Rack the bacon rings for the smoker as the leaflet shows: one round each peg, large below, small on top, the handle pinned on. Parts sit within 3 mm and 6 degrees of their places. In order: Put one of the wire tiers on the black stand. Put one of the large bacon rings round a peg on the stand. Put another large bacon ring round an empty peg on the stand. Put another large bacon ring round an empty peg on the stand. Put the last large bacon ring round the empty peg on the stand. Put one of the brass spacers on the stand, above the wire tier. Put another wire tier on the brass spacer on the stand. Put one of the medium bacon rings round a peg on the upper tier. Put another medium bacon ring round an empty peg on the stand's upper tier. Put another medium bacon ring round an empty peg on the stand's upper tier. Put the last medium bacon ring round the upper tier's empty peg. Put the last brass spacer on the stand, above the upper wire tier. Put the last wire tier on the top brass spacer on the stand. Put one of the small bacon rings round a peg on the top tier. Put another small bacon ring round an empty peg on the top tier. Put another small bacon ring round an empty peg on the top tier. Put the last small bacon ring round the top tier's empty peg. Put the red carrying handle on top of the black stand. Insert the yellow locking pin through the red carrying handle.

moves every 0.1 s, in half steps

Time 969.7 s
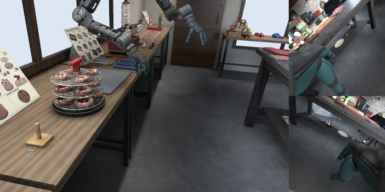C525 R505606564502599512598501480022t515521625i515572625m506544574r490540566e406533609 L594567626500600500415500552096t515512623i521394624m504394625r487393622e560528729

R608490504505464497500
R606492505506464498500
R601492506504466500500
R582492502502472499500
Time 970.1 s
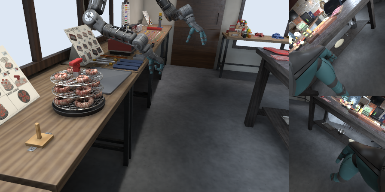C525 R526604564499599515600500505022t515521625i515572625m506544574r490540566e425535597 L594567626500600500415500552096t515512623i521394624m504394625r487393622e560528729

R556494502502480499500
R528498503
hold
R500500500500500500500
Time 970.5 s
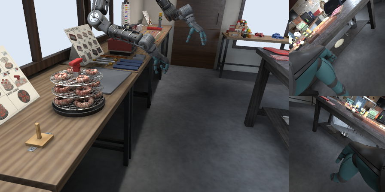C525 R532604565498599516599500511022t515521625i515572625m506544574r490540566e433536594 L594567626500600500415500552096t515512623i521394624m504394625r487393622e560528729

hold
R499500498
B502495500
B505486500
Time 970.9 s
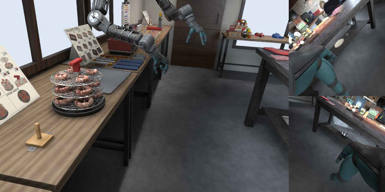C525 R532604564498599516599500511022t515521625i515572625m506544574r490540566e433536593 L594568626500600501415500552096t515512623i521394624m504394625r487393622e560528729

B509474500
B513464500
B517455500
B519447500
